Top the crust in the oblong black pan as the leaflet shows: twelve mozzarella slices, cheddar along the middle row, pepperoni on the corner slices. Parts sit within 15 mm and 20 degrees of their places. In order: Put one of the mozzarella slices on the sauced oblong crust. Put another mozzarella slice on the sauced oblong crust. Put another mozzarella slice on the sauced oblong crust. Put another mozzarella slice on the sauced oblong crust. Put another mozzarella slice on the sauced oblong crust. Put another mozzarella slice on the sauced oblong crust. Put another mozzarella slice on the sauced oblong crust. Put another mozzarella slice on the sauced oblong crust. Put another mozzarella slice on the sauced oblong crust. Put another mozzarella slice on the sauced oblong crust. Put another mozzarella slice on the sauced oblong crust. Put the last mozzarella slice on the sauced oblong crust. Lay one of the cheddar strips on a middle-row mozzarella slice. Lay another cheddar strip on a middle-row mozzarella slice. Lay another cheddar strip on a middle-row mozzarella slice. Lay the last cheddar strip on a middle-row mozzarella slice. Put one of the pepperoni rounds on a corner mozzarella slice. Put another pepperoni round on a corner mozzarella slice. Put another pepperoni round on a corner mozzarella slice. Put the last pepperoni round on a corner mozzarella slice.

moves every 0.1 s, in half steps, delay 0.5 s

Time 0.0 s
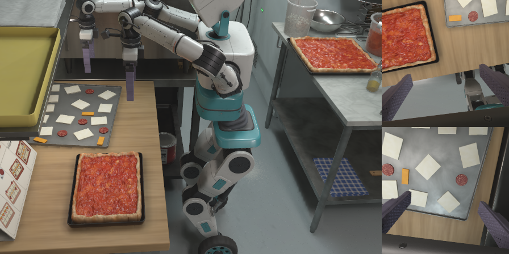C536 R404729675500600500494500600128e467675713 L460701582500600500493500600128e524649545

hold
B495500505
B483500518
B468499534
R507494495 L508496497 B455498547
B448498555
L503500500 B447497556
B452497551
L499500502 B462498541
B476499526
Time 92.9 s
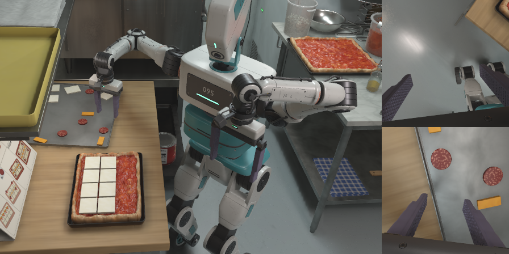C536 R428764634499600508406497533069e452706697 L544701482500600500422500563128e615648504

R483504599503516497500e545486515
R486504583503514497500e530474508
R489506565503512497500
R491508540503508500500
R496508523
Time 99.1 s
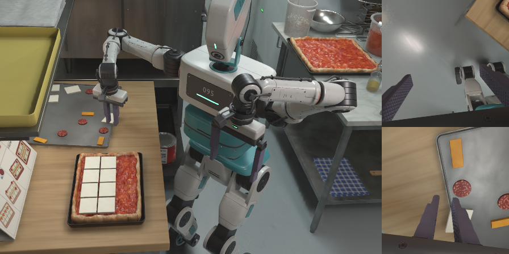C536 R436763614500599514405496532021e434699679 L544701482500600500422500563128e615649504

R500500500500500500497
hold
R500500500500500500497
hold
R500500500500500500497
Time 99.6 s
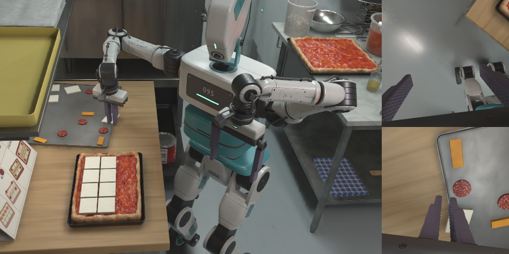C536 R436763614500599514405496532015e434699679 L544701482500600500422500563128e615649504

hold
R499500502500500500540
R499494507497500497540
R497488516497502495540
R492490530495504490540
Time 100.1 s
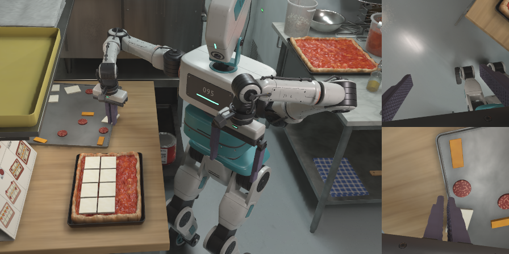C536 R436763614500599514405496532000e434699679 L544701482500600500422500563128e615649504

R489494543492504488540
R487498558490504484540
R486504565489504482529
R487508560490504484500
R489510546492504488500
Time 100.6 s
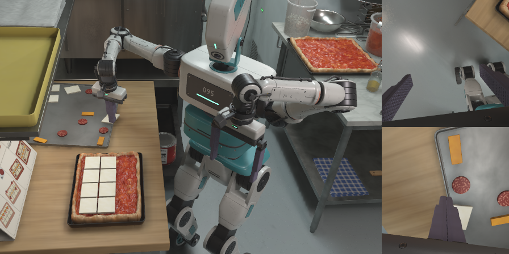C536 R436761616503599513406499533003e436699682 L544701482500600500422500563128e615649504

R493512529495504490500
R495512514497502495500
hold
R500502503
hold
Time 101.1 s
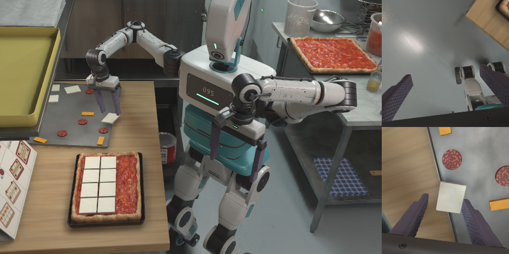C536 R432762632519598502408516536064e452697697 L544701482500600500422500563128e615649504

hold
R503514500
R506528500
R506528500
R504522501500500500497e500506500
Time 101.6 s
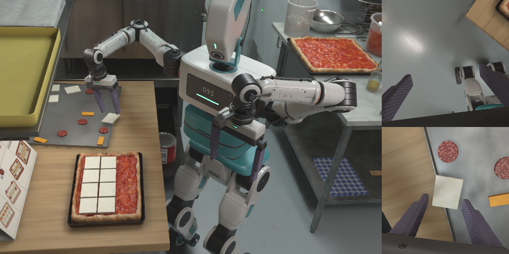C536 R431764635522598500409520537064e455697699 L544701482500600500422500563128e615649504

R503514500
R501506498
R501502498500500500497
R500502500
R500500500500500500497
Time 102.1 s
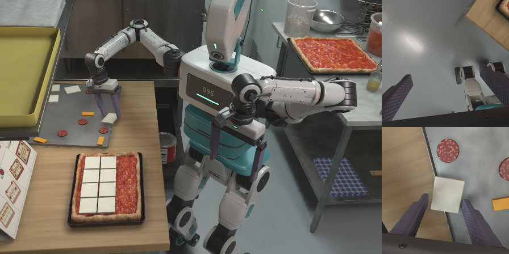C536 R432769635522598500409520537064e455696699 L544701482500600500422500563128e615649504

R500500500
R500500500500500500497
hold
hold
R500500500500500500497
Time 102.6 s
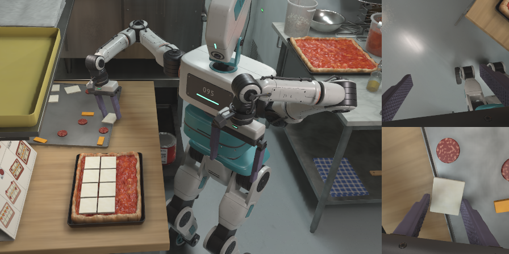C536 R433771635522598500409520537056e455697699 L544701482500600500422500563128e615649504

hold
hold
R500500500500500500497
hold
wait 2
R500500500500500500497
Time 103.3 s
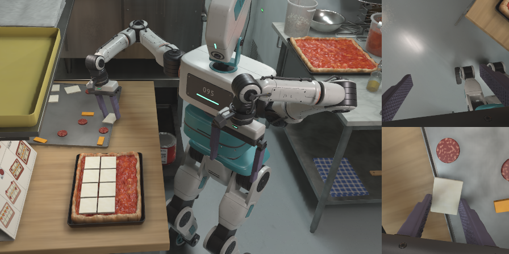C536 R433771635522598500409520537051e455697699 L544701482500600500422500563128e615649504

R500500500500500500496
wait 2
R500478500
R501456496
R507454474502498501500
R513466448502494504500
R519480421500490506500
R522488402500490506500
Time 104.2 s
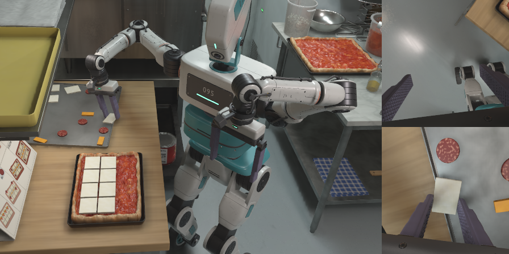C536 R433770635522598500409520537047e455697699 L544701482500600500422500563128e615649504

R524486396500490506500
R526478398499488507500
R526476398499488507500
R524478396499488507500
R524486396499488507500e450496387 Le502500501
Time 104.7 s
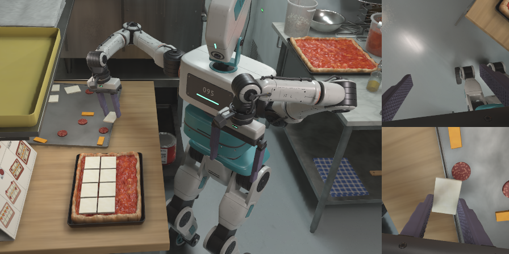C536 R436761621518598502407517532047e448698694 L544701482500600500422500563128e615649504

R524494396498490506500
R525498395496490507500
R525502395496488507500
R525502395499488507500
R525500395499488507500
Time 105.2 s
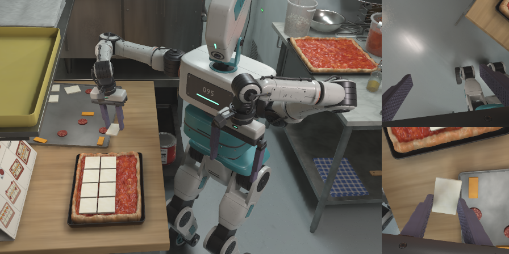C536 R443755593511599504403510522047e427699667 L544701482500600500422500563128e615649504

R524500393496488507500
R524500393496488507500e520486398
R523500395496488507500e527486402
R524500393496488507500
R524500393496488507500
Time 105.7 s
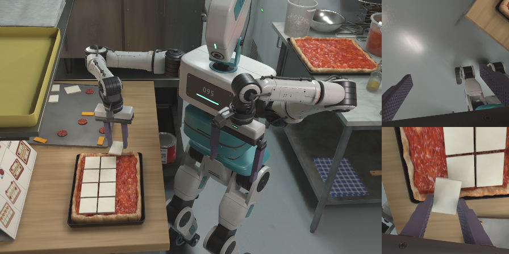C536 R449755563504600505401503511047e420699633 L544701482500600500422500563128e615649505

R524502393495488509500
R524504393493488508500
R521510396495488506500
R516520418495490506500
R512530441495492506500
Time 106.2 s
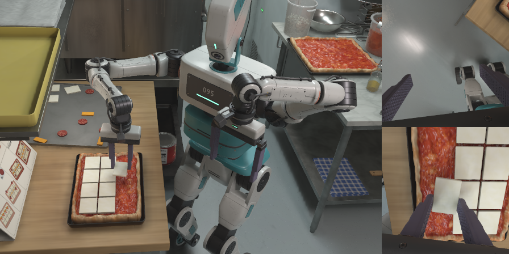C536 R456755534497600504400497500047e427696603 L544701482500600500422500563128e614649505

R503530466496494505500
R499524486
R498512496
hold
hold
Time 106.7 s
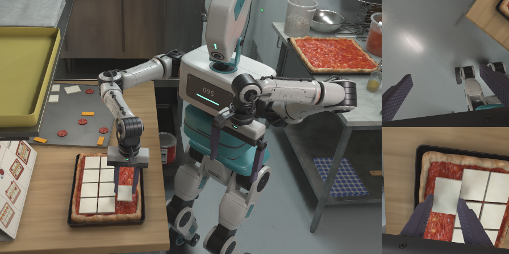C536 R463758508490600500401490490047e442696580 L544701482500600500422500563128e614649505

R500510500499498502500e497498503
R500518500500498500513
R499514502
R499508502
hold
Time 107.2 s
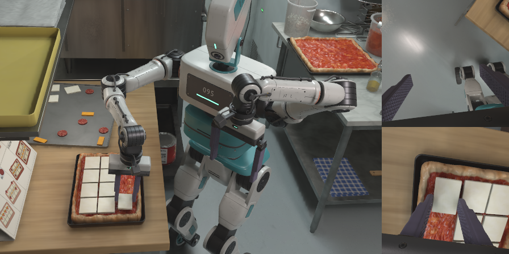C536 R463762505489599499401489488047e445699577 L544701482500600500422500563128e614649505

hold
hold
R500486500
R497470503
R485468524500506500500
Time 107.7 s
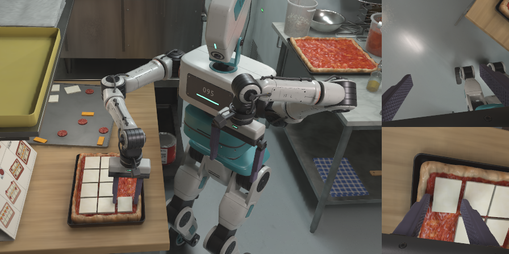C536 R463765505489599499401489487060e445699577 L544701482500600500422500563128e615649505

R469474547500514500508
R452484570500520497500
R445494582500524497500e439496579
R441500589501524498500
R442500590501524498500
R442500590503524497500
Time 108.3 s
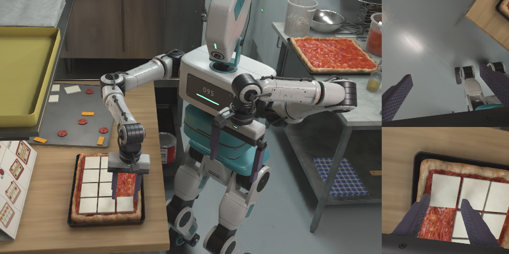C536 R461760508489599499401489489060e443697579 L544701482500600500422500563128e615649505

R440502591503524497500
R441502589501524498500e471498591
R442500588501524498500
R442500588500522497500
R441500589500522497500
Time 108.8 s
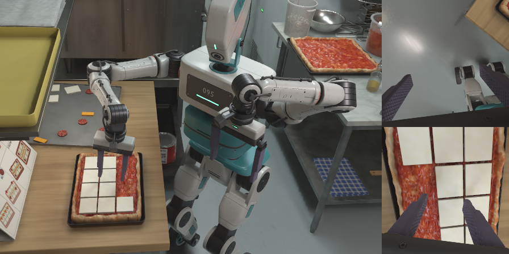C536 R447758530490599500401490510068e428697600 L544701482500600500422500563128e614649505

R441500589501524498500
R442500588501524498500
R442500588501524498500e509498587
R441500589501524498500e514496584
R441502589501524498500e518498580
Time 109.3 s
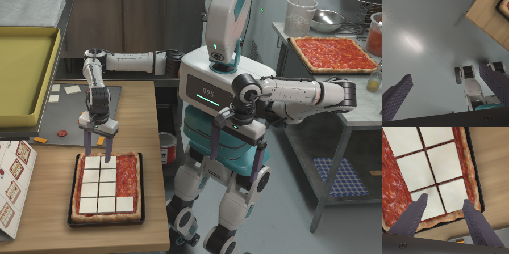C536 R431758554492600502406492532068e420698626 L544701482500600500422500563128e614649505

R442504588501522498500
R442510588498522499500
R442518588498524499500
R443524586500524500500
R442524585500524500500
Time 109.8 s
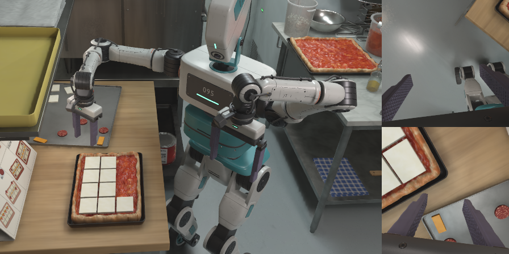C536 R414758579495600503415494553068e422698652 L544701482500600500422500563128e615648505

R442516588500524500500
R442506588500524500500
R442502588500522500500
R442500588498522499500
R442500588498524499500
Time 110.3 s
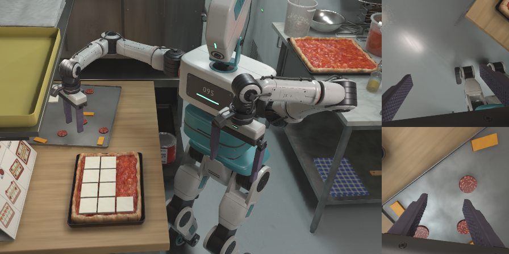C536 R399762603497600502429496571068e429699671 L544701482500600500422500563128e615648504

R442500588500524500500
R441500586502524501500
R439500588499524502500
R441502589499522502500
R443502586500522500500
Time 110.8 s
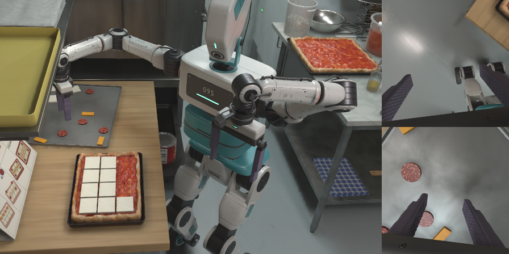C536 R383764628499600502447498585068e435699681 L544701482500600500422500563128e615648504

R452504570502520501500
R461508554502516501500
R474510536502510501500
R486510519502506501500
R493506508
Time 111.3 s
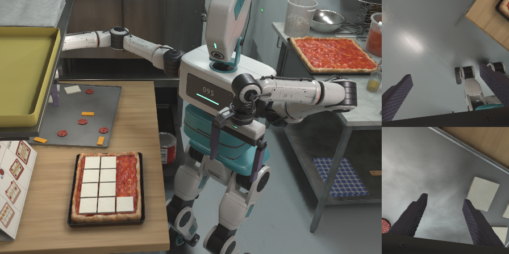C536 R367764652500600500467500594068e436699681 L544701482500600500422500563128e615648504

hold
hold
R500514500499500502497
R500528503499500502496
R500528503
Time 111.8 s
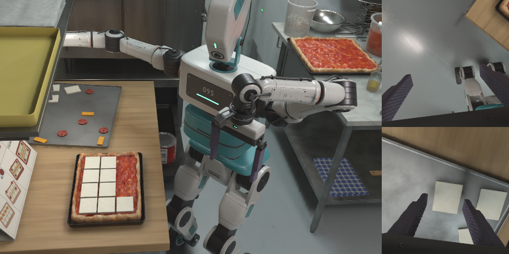C536 R358766666501600500480500598068e432700676 L544701482500600500422500563128e615648504

R500522500
R500514497500500500497
R498508499
R500504500500500500497
hold
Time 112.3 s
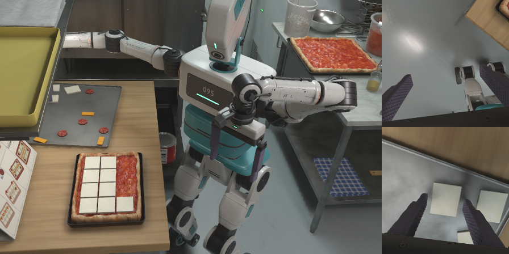C536 R358770666500600500480500598067e432700676 L544701482500600500422500563128e615648504

R500500500500500500497
hold
R500500500500500500497
hold
hold
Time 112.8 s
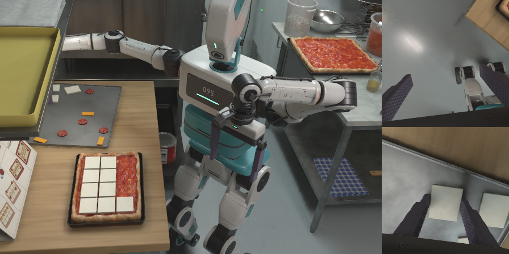C536 R357773666500600500480500598058e432701676 L544701482500600500422500563128e615648504

R500500500500500500497
hold
hold
hold
R500500500500500500497
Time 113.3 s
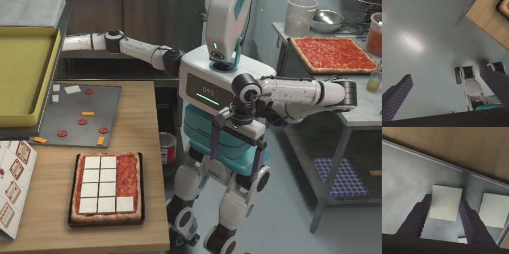C536 R358773666500600500480500598053e432701676 L544701482500600500422500563128e615648504

R500500500500500500496
hold
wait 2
R500486500
R503470497
R514462481500492500500
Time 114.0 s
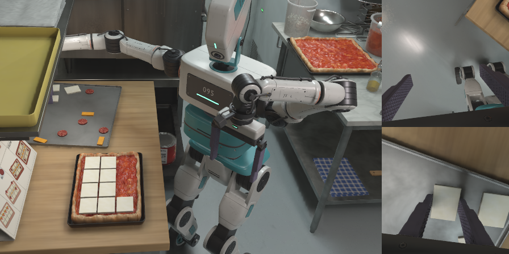C536 R358773666500600500480500598049e432701676 L544701482500600500422500563128e615648504

R530462460500484500500
R545474436503480500500
R556488421503476500500
R561498415501476498500
R564502415501476498500
R563502412500474500500
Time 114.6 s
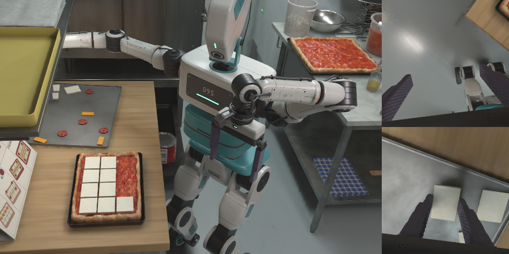C536 R359768664500600500478500597048e433700678 L544701482500600500422500563128e615648504

R563500412500474500500
R563500412501476498500
R562500411501476498500
R561502412498474499500
R562500414498474499500
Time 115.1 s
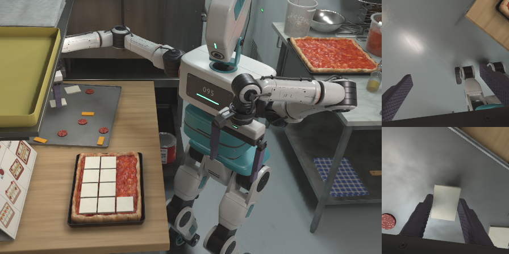C536 R374764644498600502457497590048e437698683 L544701482500600500422500563128e615648504

R562490414500474500500
R561482415502476501500
R561478415500476500500e469502447
R561478415501474498500e468500440
R561482415500474500500e468498433
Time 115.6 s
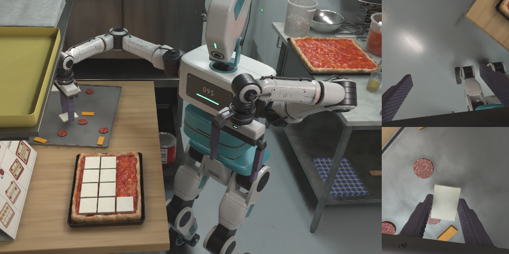C536 R391764619497600503437496577048e435699680 L544701482500600500422500563128e615648504

R559490414502476501500e472504428
R561494415502476501500
R562500414500474500500
R562500414500474500500
R562500414500476500500
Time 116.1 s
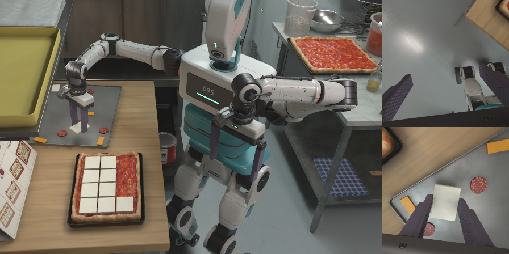C536 R407760596495600503420494560048e427700666 L544701482500600500422500563128e615648504

R562500414499476502500
R562500414499474502500e502494406
R562500414499474502500e509492404
R561498412499476502500
R561500412499476502500
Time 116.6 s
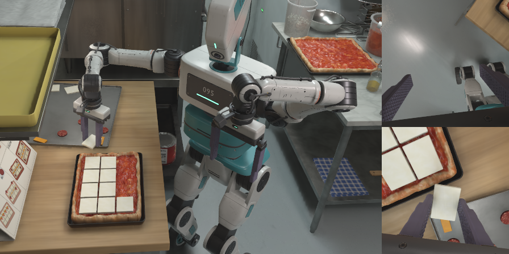C536 R424758572493600503408492539048e421702644 L544701482500600500422500563128e615648505

R562500414499474502500
R562502414499474502500
R561504415499476502500
R552508428499480502500
R539512446499484502500
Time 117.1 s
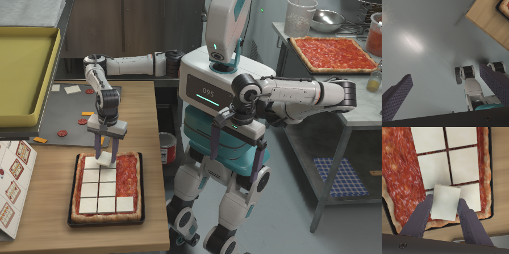C536 R441758548491600502402491516048e422702616 L544701482500600500422500563128e614649505

R523516467497488500500
R510516482497492500500
hold
R501502498
hold
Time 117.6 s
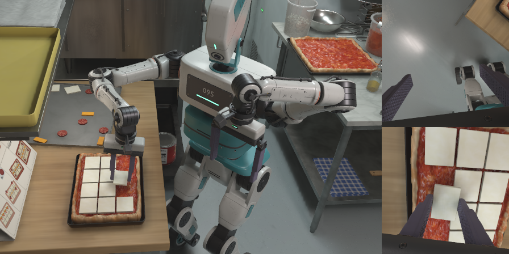C536 R458759525489599500401489493048e432702592 L544701482500600500422500563128e614649505

hold
R500508500
R499518502500500500512
R499516502
R500508500
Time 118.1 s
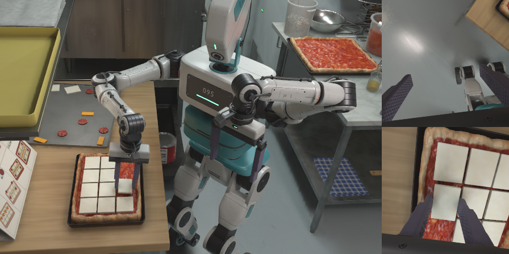C536 R461762520489599498401489487048e435703588 L544701482500600500422500563128e614649505

hold
hold
hold
R500486500e499486502
R499470504
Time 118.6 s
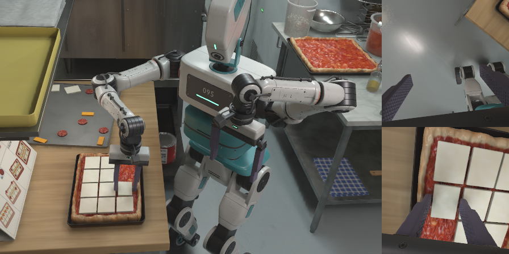C536 R461765520489599498401489487060e435705588 L544701482500600500422500563128e614649505

R488468526
R474476551501498498519
R461484572501496498500
R456494587501494498500
R455500594501494498500
R454500592501494498500e464498602
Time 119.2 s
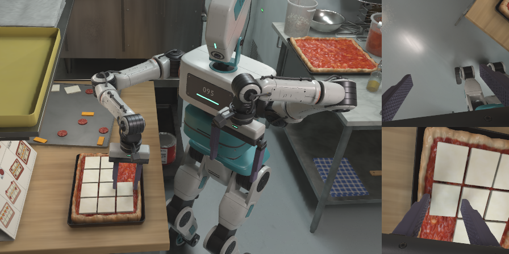C536 R461762520489599498401489487060e435702588 L544701482500600500422500563128e615648505

R454500592503494497500
R454500592503494497500
R453502594503494497500
R453502594501494498500
R454500592501496498500
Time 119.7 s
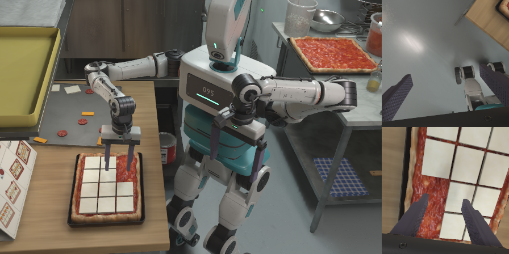C536 R451758540490599497402489483075e424702608 L544701482500600500422500563128e615648504

R454500592504496498500
R454500592504494498500
R454500592501494498500
R454506592501494498500
R454512592501494498500
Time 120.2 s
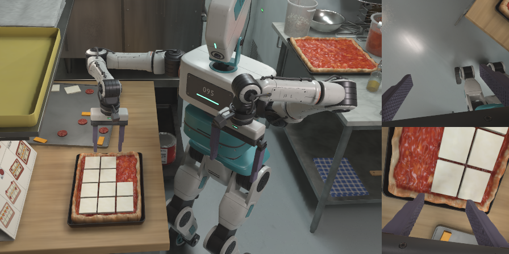C536 R438758566492600497403491477079e420702639 L544701482500600500422500563128e615648504

R454518590501496498500
R455524591501496498500
R455522591501494498500
R454514592501494498500e551492560
R454508592503494500500
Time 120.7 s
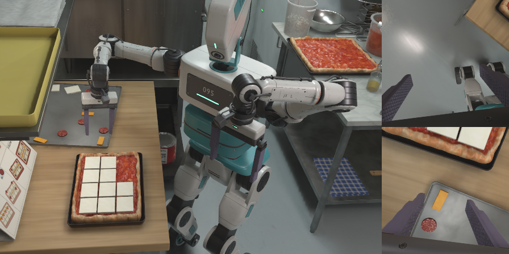C536 R425759592494600498404493472079e428700668 L544701482500600500422500563128e615648504

R452502591503494500500
R454500592501496498500
R454500592501496498500
R453500594501494498500
R453500594502494501500
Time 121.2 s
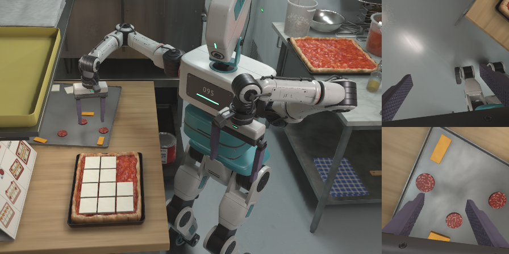C536 R413764617496600498406496467079e443697689 L544701482500600500422500563128e615648504

R454500592502494501500e522500514
R454500592501494498500e513504509
R454500592501494498500e503504503
R452500591503494500500e500500500
R454502592503494500500e491504495
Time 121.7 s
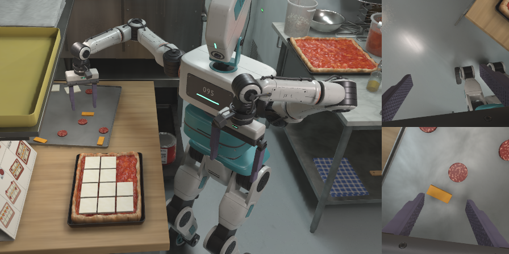C536 R400764643498600498407498462079e454694698 L544701482500600500422500563128e615648504

R454502590503494500500
R460504576503496500500
R470508559
R480510538502498501500
R487510521
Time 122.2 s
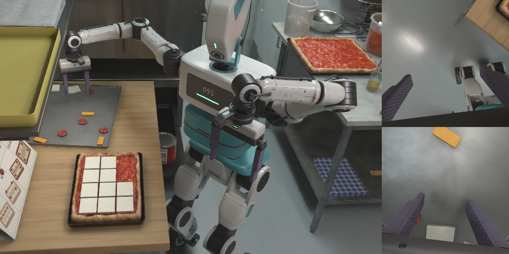C536 R387764669499600498410499457079e457695700 L544701482500600500422500563128e615648504

R493506508
hold
R500500500502500501500
hold
hold
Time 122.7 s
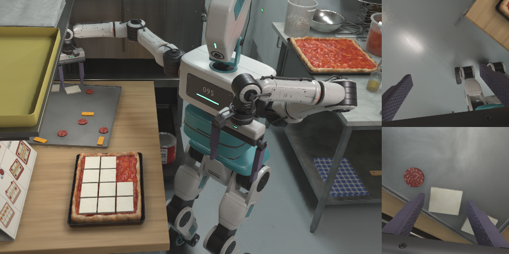C536 R378766688500600499411500454079e452695697 L544701482500600500422500563128e615648504

R500514500500500500497
R500526500500500500496
R501528498
R498522499500502500497
R500514500
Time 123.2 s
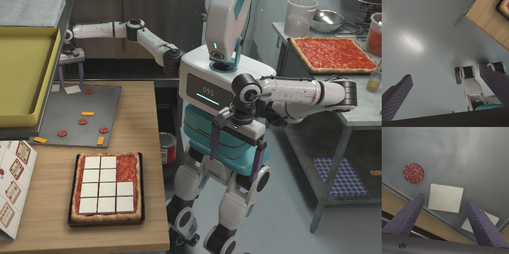C536 R377767689500600500411500454079e452695697 L544701482500600500422500563128e615648504

R500508500500500500497
hold
R500500500500500500497
hold
hold
